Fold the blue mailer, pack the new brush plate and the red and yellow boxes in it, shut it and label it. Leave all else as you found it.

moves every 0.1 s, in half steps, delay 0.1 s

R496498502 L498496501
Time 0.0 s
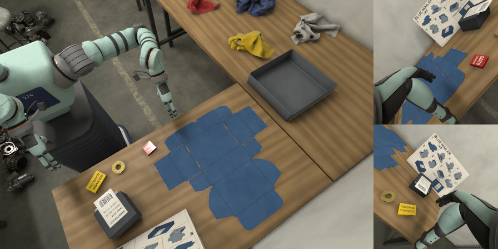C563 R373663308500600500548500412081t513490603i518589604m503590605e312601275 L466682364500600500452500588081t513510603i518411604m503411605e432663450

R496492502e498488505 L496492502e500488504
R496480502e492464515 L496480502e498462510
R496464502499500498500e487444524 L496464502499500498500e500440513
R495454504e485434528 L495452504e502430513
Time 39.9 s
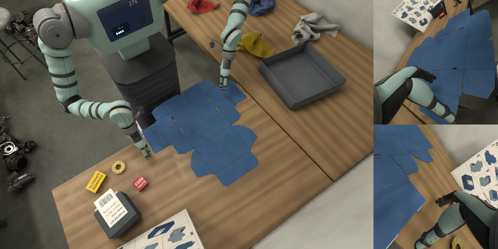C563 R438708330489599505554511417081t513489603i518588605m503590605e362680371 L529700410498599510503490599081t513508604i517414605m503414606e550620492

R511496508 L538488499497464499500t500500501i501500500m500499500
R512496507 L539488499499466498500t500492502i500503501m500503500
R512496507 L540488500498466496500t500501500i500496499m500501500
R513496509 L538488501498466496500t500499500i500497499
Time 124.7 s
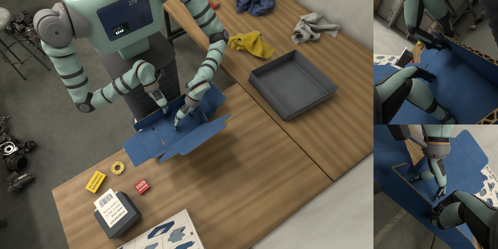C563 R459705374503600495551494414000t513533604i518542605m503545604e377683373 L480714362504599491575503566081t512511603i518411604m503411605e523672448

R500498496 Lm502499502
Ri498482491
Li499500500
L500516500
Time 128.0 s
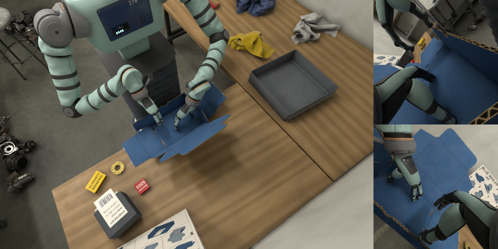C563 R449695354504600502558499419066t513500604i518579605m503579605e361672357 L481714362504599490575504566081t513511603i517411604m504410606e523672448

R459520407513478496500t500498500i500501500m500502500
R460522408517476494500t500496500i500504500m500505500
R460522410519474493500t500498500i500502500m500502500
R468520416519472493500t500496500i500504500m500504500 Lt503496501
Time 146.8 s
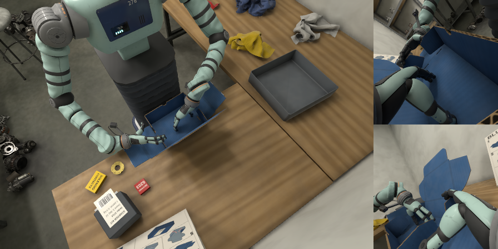C563 R449700350566522572575476438081t512469589i518610590m505612591e350679377 L480714362504600491575503566081t513510602i518410604m503410605e523672447

R491502527504510505500m498499500
R501502520504518503500
R511500513503524501500t500502503i500498503m498496503
R509500505503516501500t500504504i500495504m499494504 Lt503496501
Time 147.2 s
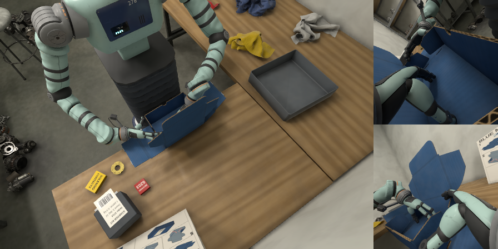C563 R449701354575522563566479428081t512469590i518609590m504611591e346680386 L480714362504600491575503566081t513510602i518410604m503410606e523672447

R505502496i500495504m499495504
R506504490t501504502i500496502m499499500
R506504490t500504502i500497501
R506504490t500504503i500498502m497500500 Lm502510501
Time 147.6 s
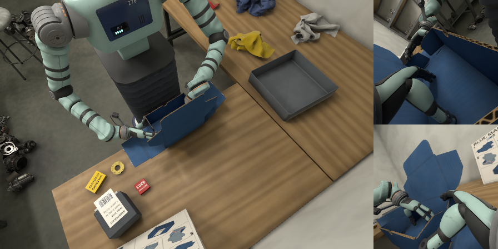C563 R449701353576522561565479427081t514472592i518604594m507607593e347680387 L480714362504599491575503566081t513510602i518410604m503410606e523672447

R505504491i500499501
R504504494i500499501
Rt499503502i500498501m496498502
Rt499503502i500498501m496497502
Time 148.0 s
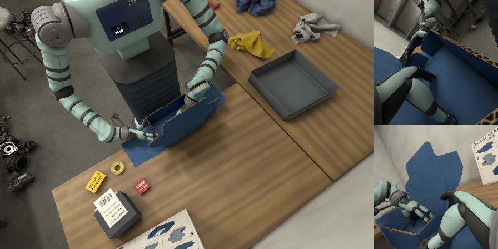C563 R450702352576522561565479427081t514475594i518602596m508607594e348680386 L480714362505600491575502567081t513510602i518410604m503410605e523672447

Rt499503502
Rt499503502i500498501m495497502
hold
hold
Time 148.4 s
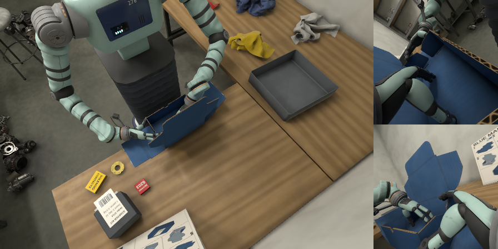C563 R450702352576522561565479427081t513476596i518600597m508605595e348680386 L480714362505600491575502567081t513510602i518410604m503410605e523672447

Rt499503502i500499501m495498502
Lt504496500
Rm495498501 Lm502510502
hold
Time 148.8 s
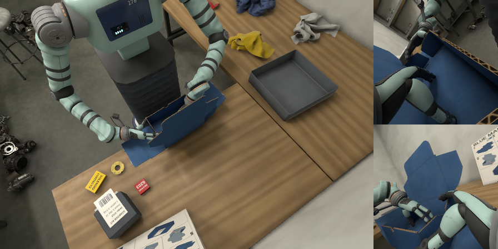C563 R450702352576522561565479427081t513478597i518599598m508603596e348680386 L480714362505599491575502566081t513510602i518410604m503410605e523672447

Rt500501500m495498501 Lt504496501
hold
Lm502511502
Rt499500500 Lt504495501
hold
Ri499501500m495499501
Rt499499500
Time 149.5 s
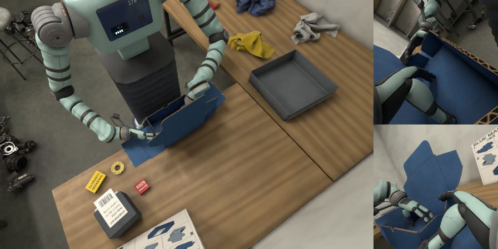C563 R450702352576522561565479427081t513478596i518599598m508603596e348680386 L480714362505600491575502566081t513510602i518410604m503410605e523672447

hold
L504510503t504496501
Rt500501500 L504496503
L501476502501498502500
Rm495498501 L496456500498492505500t499501501
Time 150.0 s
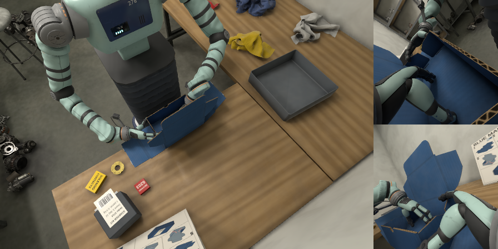C563 R450702352576522561565479427081t513477596i518599598m508603597e348681386 L480712362504600492574502567079t516506603i518410604m505419607e524671447

Rt500499500i500502499m495499501 L494440501494484510500t497503501m499495499
Rt499500500i500501500 L500428509489476514500m498491498
Rm495499501 L513424518487472515500t498502499e506506544
Ri500499500 L530430530486472516500m499495499e508504561
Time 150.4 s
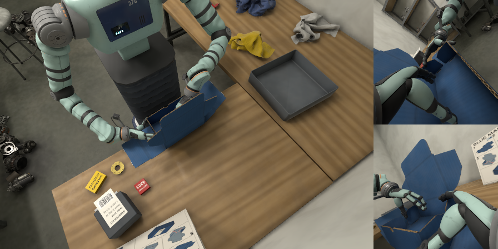C563 R450702352576522561565479427081t513477596i518600598m508603597e348681386 L481697364497599485561514578081t514510604i518410604m504413605e526671453

Rm495498501 L547436542486472518500t499501500e514498578
L560446555486474518500
L569458564487474515500
L574470569489478514500
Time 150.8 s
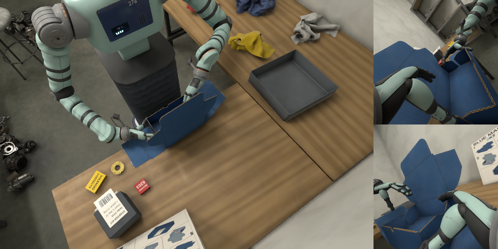C563 R450702352576522561565479427081t513477596i518599598m508602597e348681386 L493685375489596473541529586081t513511603i518410604m503411605e529669473

L576484569490480512500e500466614
L576496569492482511500e490462612
L576506569492482511500e487454605
L576518569491484509500e484452595
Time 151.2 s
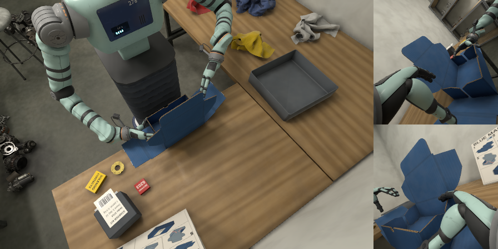C563 R450702352576522561565479427081t512477596i518599598m508602597e348680386 L510684390484592464526539589081t513510603i518410604m503411605e528660498

L575530566493486508500e477460580
L569544560495486507500e467480561
Rm496499501 L555560553495486507500
L530576539495486507500
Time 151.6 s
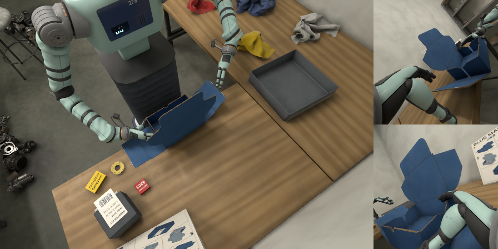C563 R450702352576522561565479427081t512477596i518599598m507602598e348681386 L524693403483589457514545588081t513510603i518410604m503411605e521655512

L505580520496488506500
L484564499497492504500
L473544491498496501500
L483520493500498500500
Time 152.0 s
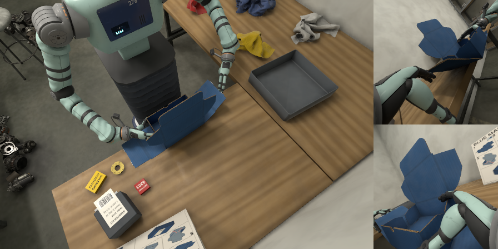C563 R450702352576522561565479427081t512477596i518599598m508602598e348681386 L523708405482587453506548587081t513510603i518410604m503411605e510664511

hold
L499498498
hold
hold
hold
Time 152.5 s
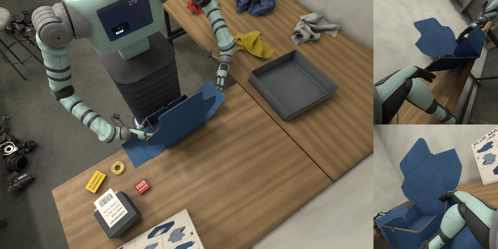C563 R450702352576522561565479427081t512477596i518599598m508602598e348681386 L522708405483587454506548588081t513510603i518410604m503411605e510665511

L500498496
L502498495
hold
hold
L499498498
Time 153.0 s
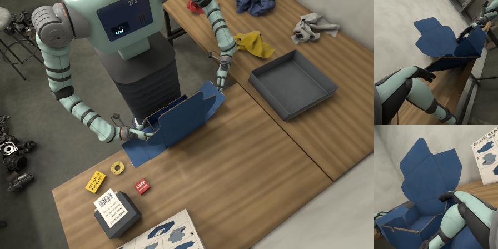C563 R450702352576522561565479427081t512477596i518599598m508602598e348681386 L522708404483587454506548588081t513510603i518410604m503411605e510665511

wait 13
L498496496
L488490488501502502500
L477482480504504503500
L476470478506510504500
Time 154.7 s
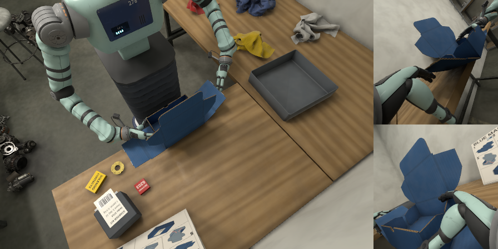C563 R450702352576522561565479427081t512477596i518599598m508602598e348681386 L520707403481587454507547588081t513510603i518410604m503411605e513664510

L480460481510516506500
L483454479512518507500
L485452478517520507500
Rt500499500i500504498m496503498 L482454477518522505500
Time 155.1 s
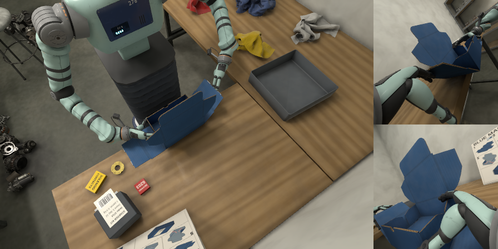C563 R450702352576522561565479427081t512477596i518599598m508602598e348681386 L515699399473590465515540590081t513510603i518410604m503411605e526657504

Rt500501500i499500500m496499500 L479456475519520502500
L473458473518518496500
Rt500501500i500498501 L471462472517516489500
L468466471515514486500
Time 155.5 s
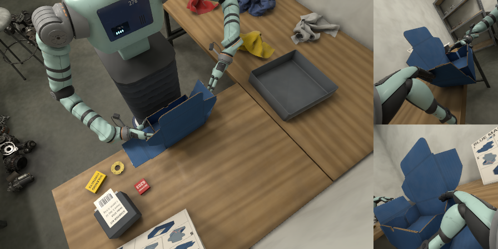C563 R450702352576522561565479427081t513478596i518599598m508602597e348681386 L510690394471594482529527592081t513510603i518411604m503411605e538651493

R499506498m498499501 L466470472513510485500
R501508497t500499500i500501500m498500501 L471478477509508487500
R500510496i499502499m495500500 L478484482507506488500
R502510495i499503499 L481488485506504490500
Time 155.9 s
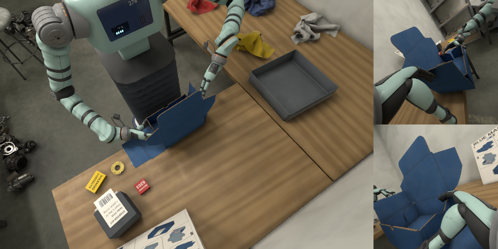C563 R450703352576522561565479427081t513477596i519599598m510602598e349681386 L504685389481598493538514591081t513510603i518411604m503411605e543650481

R504510494 L482492482503504492500t500498500i500502500m500502500
R502510495m492499501 L474502475493508495500
Ri498501499m490499501 L466510468484512499500t500497501i500503501m500503500
Rm489498502 L461516461479512502500t500498501m500503500e467552483
